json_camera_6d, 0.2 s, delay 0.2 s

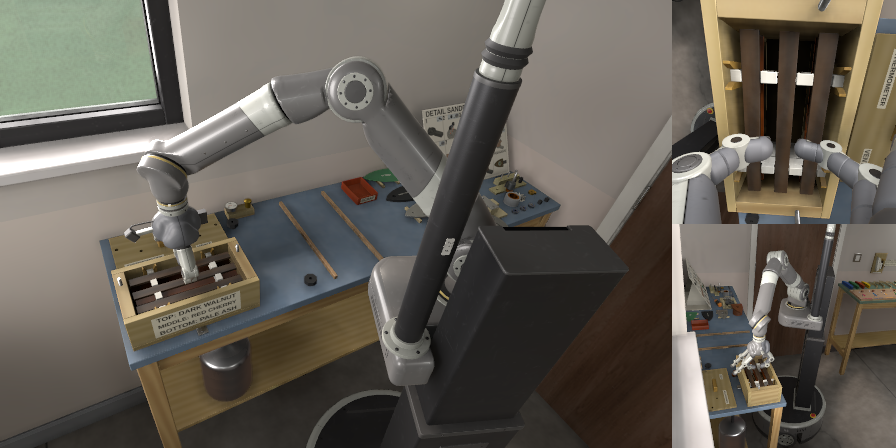R -354 105 993, -9 78 61, -50 -57 65, 22, tips 0 -24 158, 30 125 157, 0 21 160, -30 125 157. Base. Camera 866, 11 -77 -63
{"arm": {"position": [-0.354, 0.105, 0.993], "rotation": [-0.859, 0.253, -0.445, -0.504, -0.567, 0.652], "gripper": 0.022, "thumb": [0.000, -0.024, 0.158], "index": [0.030, 0.125, 0.157], "middle": [0.000, 0.021, 0.160], "ring": [-0.030, 0.125, 0.157]}, "base": [0.000, 0.000, 0.000]}

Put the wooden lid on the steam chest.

{"arm": {"position": [-0.352, 0.092, 0.983], "rotation": [-0.859, 0.254, -0.444, -0.504, -0.566, 0.653], "gripper": 0.022, "thumb": [0.000, -0.025, 0.158], "index": [0.030, 0.126, 0.156], "middle": [0.000, 0.021, 0.160], "ring": [-0.030, 0.125, 0.156]}, "base": [0.000, 0.000, 0.000]}
